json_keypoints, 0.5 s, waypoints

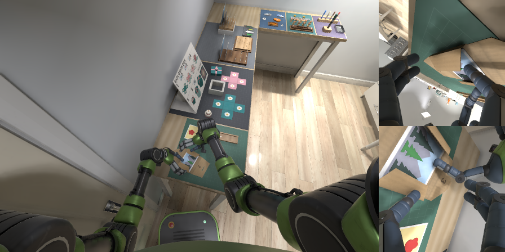R 502 -25 61, -12 67 -73, -13 72 68, 72, tips 0 -45 146, 12 44 147, -12 44 147. L 415 8 35, -26 -64 -72, 93 3 -37, 73, tips 0 45 145, 12 -44 147, -12 -44 147. Base. Camera 99 -6 956, 53 -4 -85, -8 -100 0
{"right": {"points": [517.0, -105.6, 148.7, 508.3, -58.4, 29.5, 496.3, 8.0, 92.3], "thumb": [0.0, -45.1, 145.7], "index": [11.5, 44.2, 146.7], "middle": [-11.5, 44.3, 146.6]}, "left": {"points": [446.6, 84.6, 121.9, 458.1, 9.1, 18.5, 371.9, 6.2, 52.5], "thumb": [0.0, 45.5, 145.4], "index": [11.5, -44.3, 146.6], "middle": [-11.5, -44.3, 146.6]}, "base": [0.0, 0.0, 0.000]}

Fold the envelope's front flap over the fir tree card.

{"right": {"points": [495.2, -176.9, 151.8, 496.0, -129.0, 32.4, 497.9, -61.2, 95.6], "thumb": [0.0, -44.9, 145.7], "index": [11.5, 44.8, 146.7], "middle": [-11.5, 44.8, 146.6]}, "left": {"points": [446.5, 84.3, 115.1, 460.6, 9.7, 8.6, 365.0, 6.2, 49.1], "thumb": [0.0, 56.2, 145.0], "index": [11.5, -43.9, 146.8], "middle": [-11.5, -43.9, 146.8]}, "base": [0.1, 0.0, 0.000]}
